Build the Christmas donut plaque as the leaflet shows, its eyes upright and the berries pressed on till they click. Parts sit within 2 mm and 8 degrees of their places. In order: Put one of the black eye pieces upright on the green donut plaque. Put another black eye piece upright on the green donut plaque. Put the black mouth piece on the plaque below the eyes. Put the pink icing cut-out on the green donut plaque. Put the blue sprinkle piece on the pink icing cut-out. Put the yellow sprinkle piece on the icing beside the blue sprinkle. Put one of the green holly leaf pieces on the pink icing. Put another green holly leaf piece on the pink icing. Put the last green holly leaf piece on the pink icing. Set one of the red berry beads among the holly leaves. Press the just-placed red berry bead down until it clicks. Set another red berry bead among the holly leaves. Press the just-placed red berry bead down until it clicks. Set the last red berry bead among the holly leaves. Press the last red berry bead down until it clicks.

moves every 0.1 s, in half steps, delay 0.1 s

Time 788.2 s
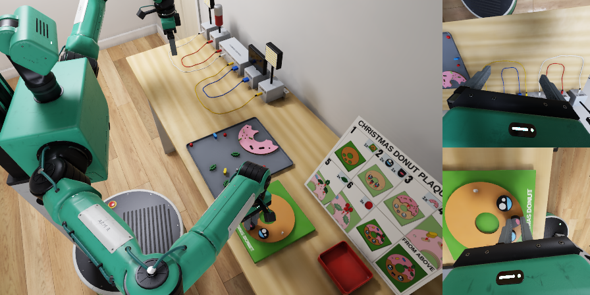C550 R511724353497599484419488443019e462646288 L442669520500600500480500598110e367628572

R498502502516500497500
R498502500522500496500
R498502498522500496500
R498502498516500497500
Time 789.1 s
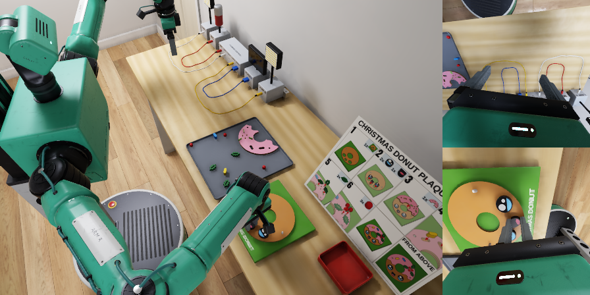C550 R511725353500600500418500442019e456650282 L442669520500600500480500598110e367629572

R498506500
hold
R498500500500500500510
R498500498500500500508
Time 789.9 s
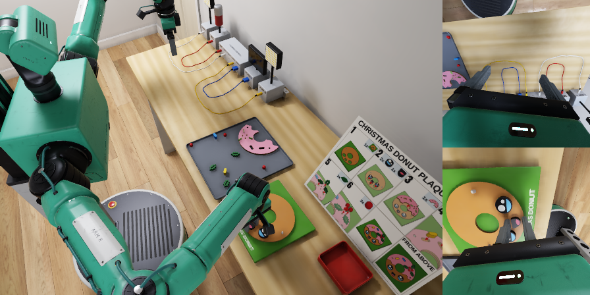C550 R511726353500600500418500442027e456650282 L442669520500600500480500598110e367629572

R498480502
R499464514
R501454532500498500500
R502462564500496500500
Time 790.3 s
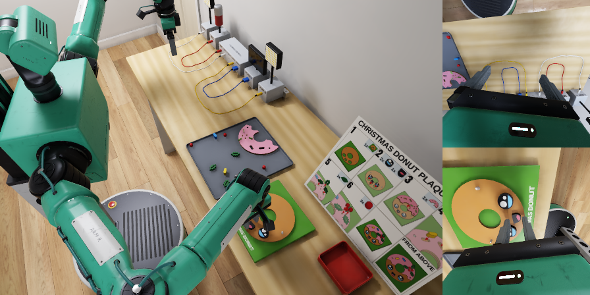C550 R511719356500600500419500442027e457648283 L442669520500600500480500598110e367628572

R504480595500496500500e557478565
R504492617500496500500e567478584
R505496627500496500540
R505498629500494500540
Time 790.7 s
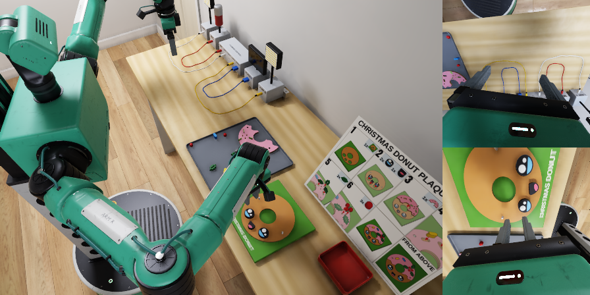C550 R513717379500600500420500439027e470644299 L442669520500600500480500598110e367629572

R503498629500494500540
R503500631500494498540
R505498631502494498540e546496614
R505500629502494500540
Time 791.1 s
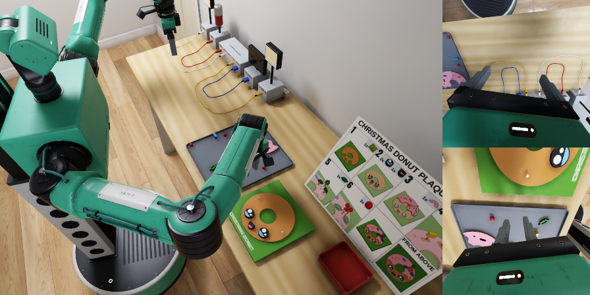C550 R514717403500600499423500436041e479644316 L442669520500600500480500598110e367629572

R505498623
R504504613500496498500
R503508599502496498500
R502522574
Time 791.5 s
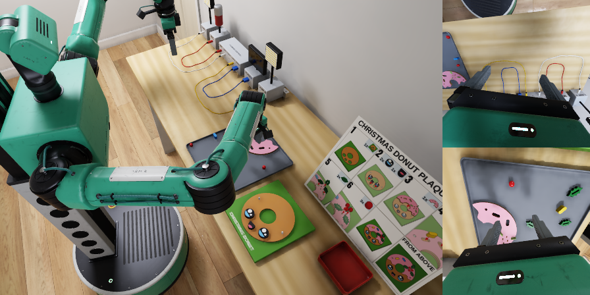C550 R515718428500600499425499434070e486644340 L442669520500600500480500598110e367629572

R502530550502498498500
R500528528
R501516514
R500506504500500500500
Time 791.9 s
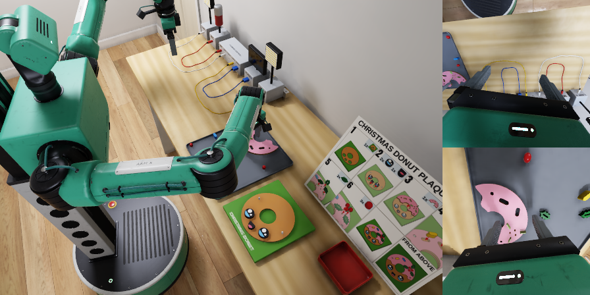C550 R516723439500600500426500433070e488648353 L442669520500600500480500598110e367628572

hold
hold
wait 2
R498498496
R499498494
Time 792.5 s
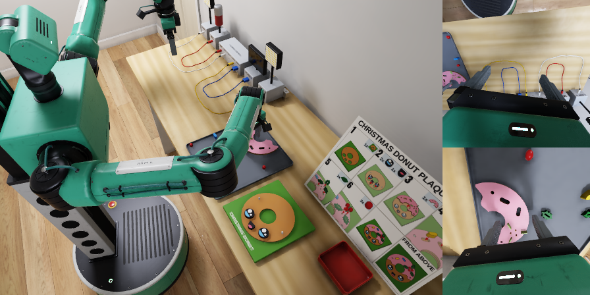C550 R516724439500600500426500433070e488649353 L442669520500600500480500598110e367629572

hold
hold
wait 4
R498510498
R500522498
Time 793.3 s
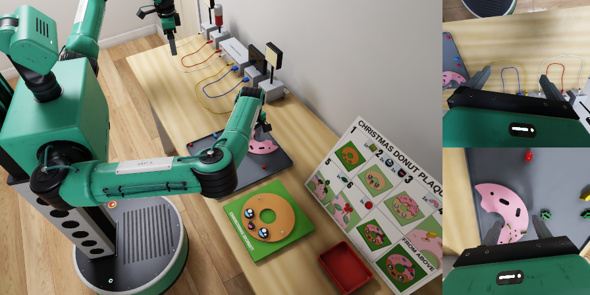C550 R516724438500600500426500433070e488649353 L442669520500600500480500598110e367629572

R500526498
R498520498
R498512498
hold
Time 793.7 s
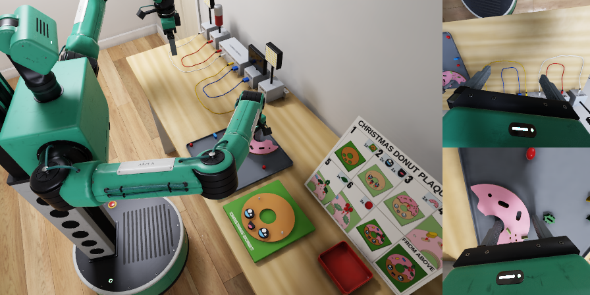C550 R516729438500600500426500433070e488651353 L442669520500600500480500598110e367629572

hold
R498498498500498500478
hold
hold
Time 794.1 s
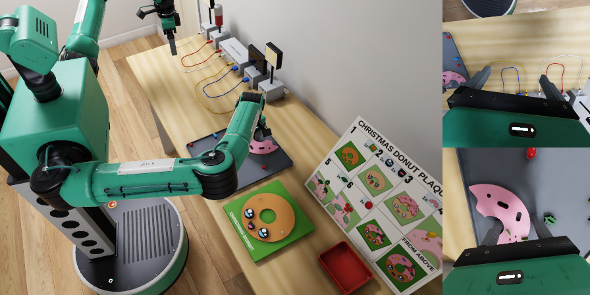C550 R516729438500600500426500433064e488652353 L442669520500600500480500598110e367629572

hold
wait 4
R498490498
R500478496500498500500
R501456490502490500500
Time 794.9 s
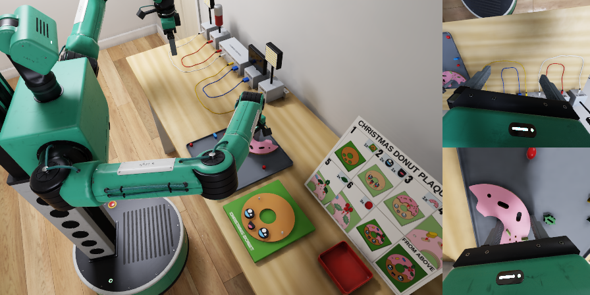C550 R516728438500600500427500432060e488651353 L442669520500600500480500598110e367629572

R504442480502478500500
R509446463500458500500
R513464449500440500500e495484461
R515482439500428500500
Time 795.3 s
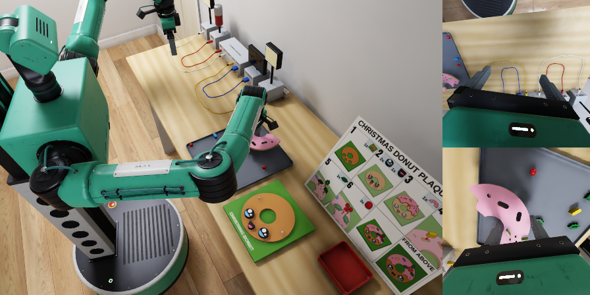C550 R518718432500600500449500414060e487646346 L442669520500600500480500598110e367629572

R518492435500422500500
R518498433500420500500
R518498435500422500500
R518498435500422500500
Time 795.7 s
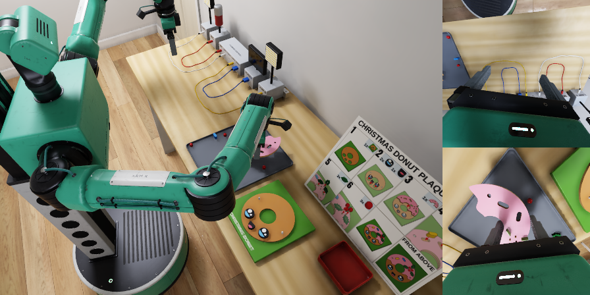C550 R521717420500600500496500400059e486647338 L442669520500600500480500598110e367629572

R518498435500420500500
R516498435500420500500
R516498435500420500500e488502457
R518498435502420500500
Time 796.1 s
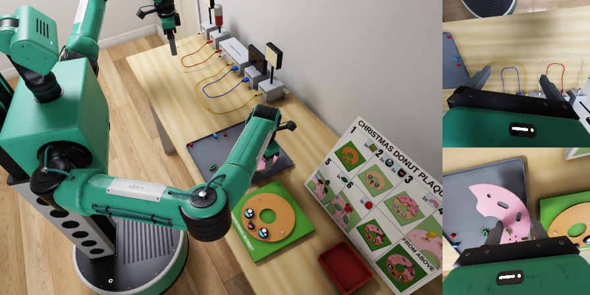C550 R525717407500600500551500414059e484649327 L442669520500600500480500598110e367629572

R518498433502420500500
R518498435500420500500
R518498435500420500500
R518498435500420500500
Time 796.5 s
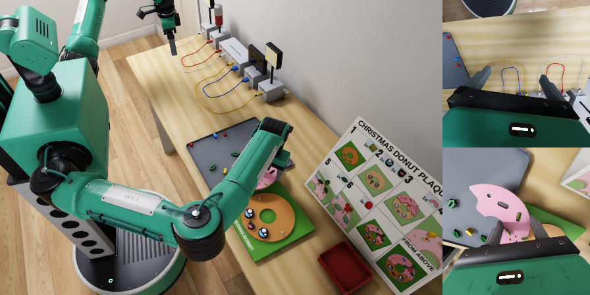C550 R529717392500600500593500462059e479650315 L442669520500600500480500598110e367629572

R516498435500420500500
R516498435500420500500e487502471
R518498437500422500500
R517498441500428500500
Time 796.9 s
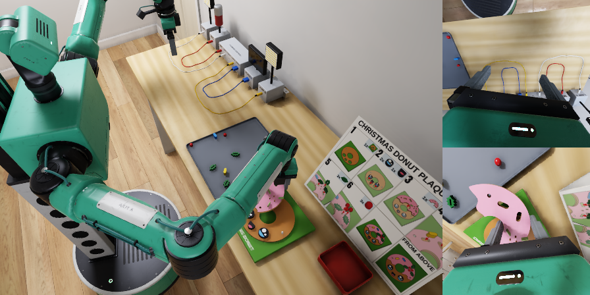C550 R533717380500600500599500512059e477651309 L442669520500600500480500598110e367629572

R513502449500436500500
R509512461500450500500
R506520472500464500500
R504520482500480500500
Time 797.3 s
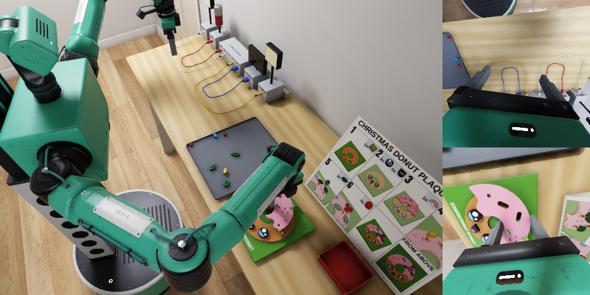C550 R535719371500600500586500551060e474653303 L442669520500600500480500598110e367629572

R501514490500490500500
hold
hold
R498498500
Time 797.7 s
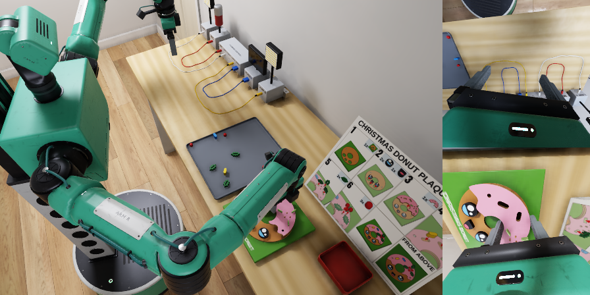C550 R536722369500600500582500557059e473654302 L442669520500600500480500598110e367629572

hold
hold
hold
hold
R498498502
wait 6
R500500498
R502502498
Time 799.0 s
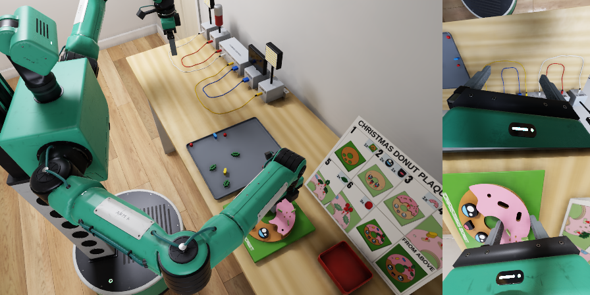C550 R536722369500600500582500557059e473654302 L442669520500600500480500598110e367629572

R500504498
R498504500
R498504500
R498502500
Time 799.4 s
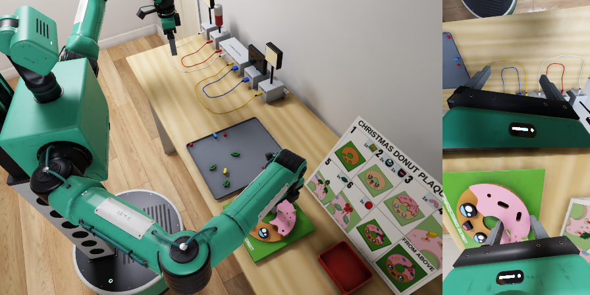C550 R536723369500600500582500557059e473655303 L442669520500600500480500598110e367629572

hold
hold
hold
R498504500
R498508500
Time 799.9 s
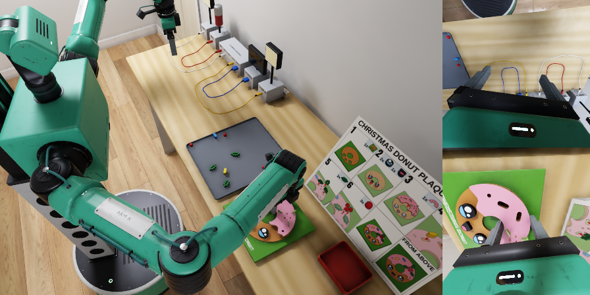C550 R536724369500600500582500557059e473655303 L442669520500600500480500598110e367629572

R498508500
R498504498
R498502500
R498502500500500500510
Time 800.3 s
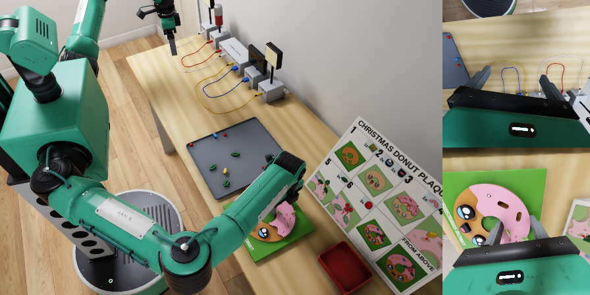C550 R536725369500600500582500557060e474656303 L442669520500600500480500598110e367629572

R498500500500500500507
hold
R498498498
R498496498
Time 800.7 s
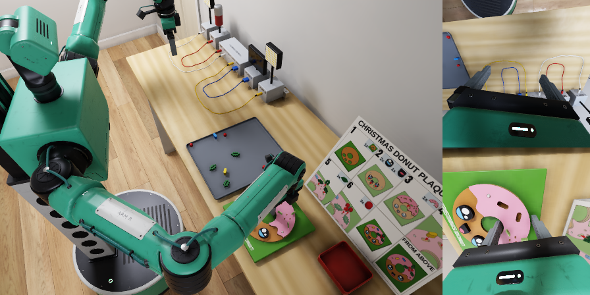C550 R536726370500600500582500557067e474656303 L442669520500600500480500598110e367629572

R498488500
R496476504
R486462517
R473454534500502500500e507472515
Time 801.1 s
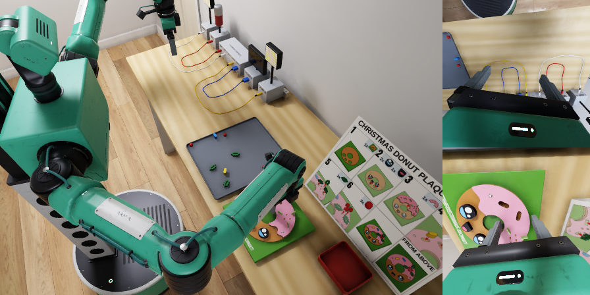C550 R535722371500600500582500557067e473654303 L442669520500600500480500598110e367629572

R452464566e514474527
R436482593500504500500
R424496610500504500500
R420500615500504500460
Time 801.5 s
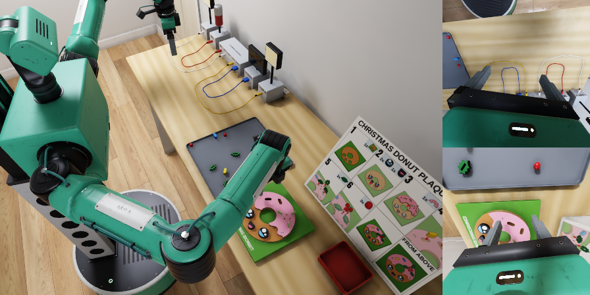C550 R526717385500600500583500555067e475651307 L442669520500600500480500598110e367629572

R417500619500504500460
R417498617500504500460
R418498615500504500478e530494589
R418498615500504500500e528492597
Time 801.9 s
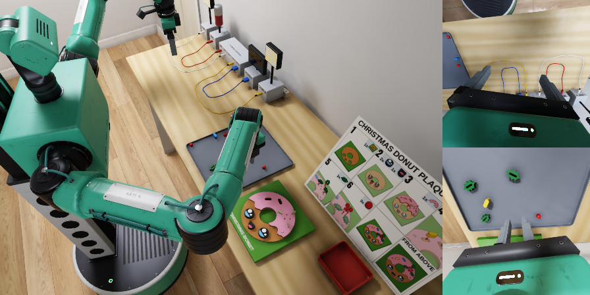C550 R509717410501600500585500553019e482650321 L442669520500600500480500598110e367629572

R418498615502504500500e523494600
R418500615502504502500e519498606
R424502608502504500500
R431506598502504500500
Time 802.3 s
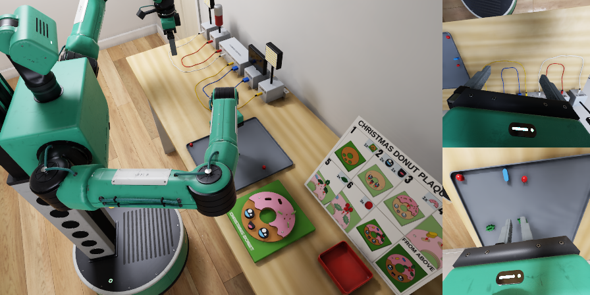C550 R491717438500600500587500550019e487648347 L442669520500600500480500598110e367629572

R445518574
R459532553500502500500
R475530530500502500500
R489518515
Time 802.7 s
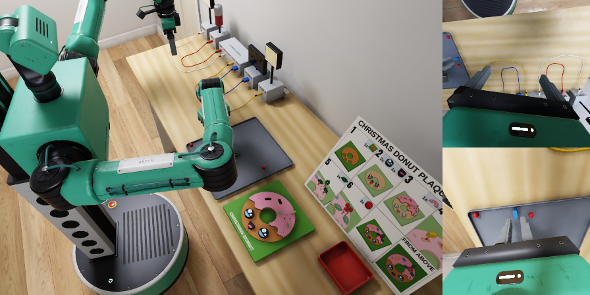C550 R483722450500600499588500548019e488651358 L442669520500600500480500598110e367628572

R496508504
hold
hold
hold
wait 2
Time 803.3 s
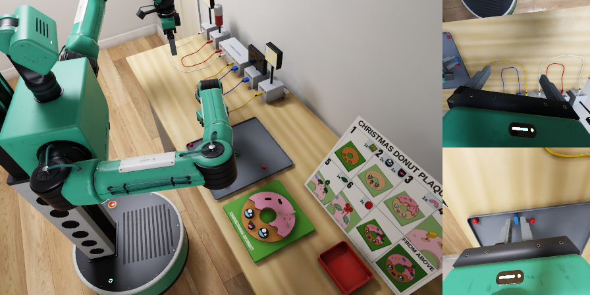C550 R482724451500600500588500548019e488652361 L442669520500600500480500598110e367628572

R498496496
hold
R498498496
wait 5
R500506498500498500500
